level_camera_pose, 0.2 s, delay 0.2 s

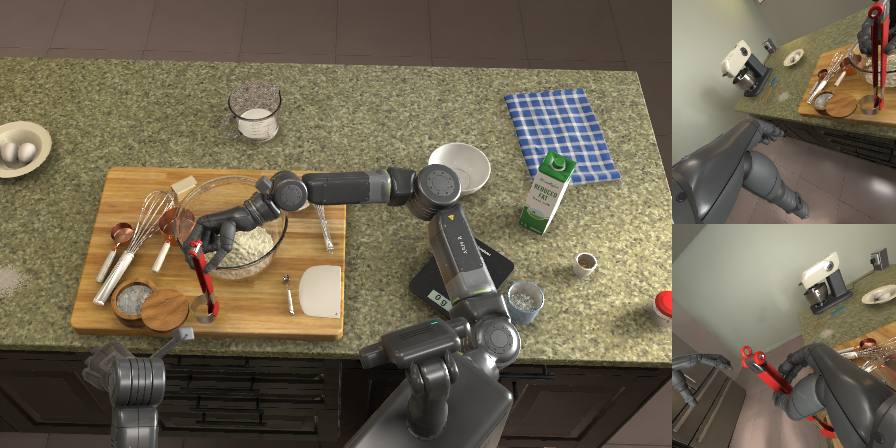R -253 1216 718, -33 35 -88, -94 0 35, 12, tips 15 33 123, 24 59 125, 7 60 123, -10 43 56, -22 42 51. L -351 1209 484, 0 100 0, 74 0 -67, 96, tips 15 12 123, 21 -106 124, 4 -106 125, -13 -107 122, -28 -104 102. Camera 2430, 0 83 56, 100 0 0
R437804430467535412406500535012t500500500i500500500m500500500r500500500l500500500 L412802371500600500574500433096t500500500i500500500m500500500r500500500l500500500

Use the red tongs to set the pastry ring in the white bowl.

R450803431464535413408500538000t504522492i497489495m499492497
